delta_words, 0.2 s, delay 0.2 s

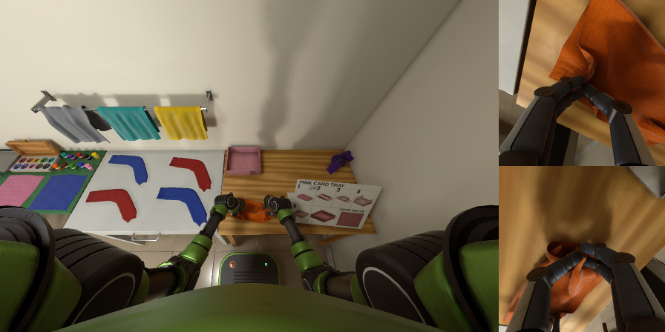R 122 996 314, 3 100 -5, 51 -6 -86, 0, tips 0 -6 142, 12 6 144, -12 7 145. L -79 998 301, -11 99 -5, 91 12 40, 0, tips 0 6 146, 12 -5 148, -12 -5 147. Base. Head 0 57. Camera 1020, 0 84 54, 100 0 0

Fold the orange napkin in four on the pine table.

R up 18 away 1 tipaway 0t500513494i500490496m500488495 L left 2 up 19 away 1 ccw 2 tipright 1 open 1t500476487i500520490m500519490 B500500500
